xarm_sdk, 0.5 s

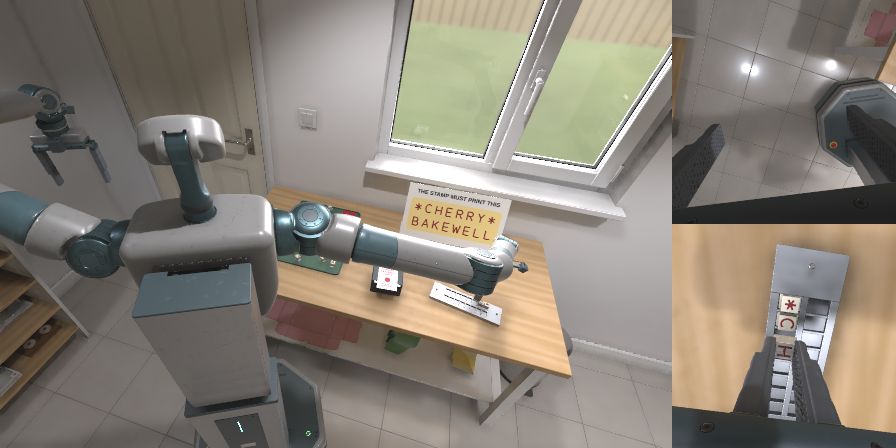R 108 -884 67, 0 0 -100, -79 61 0, 18. L 475 439 457, 0 0 -100, 0 -100 0, 128. Base. Camera -543 -174 1112, 72 -16 -67, -18 -98 4
right.set_servo_cartesian([107.7, -883.6, 67.5, -179.9, 0.1, -127.9])
right.set_gripper_position(118)
left.set_servo_cartesian([474.9, 439.1, 456.7, -180.0, 0.1, 0.1])
left.set_gripper_position(850)
base.move(0.0, 0.0, 0.0)

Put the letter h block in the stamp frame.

right.set_servo_cartesian([109.0, -882.3, 66.9, -179.9, 0.2, -127.9])
right.set_gripper_position(0)
left.set_servo_cartesian([474.8, 438.7, 456.8, -180.0, 0.0, 0.0])
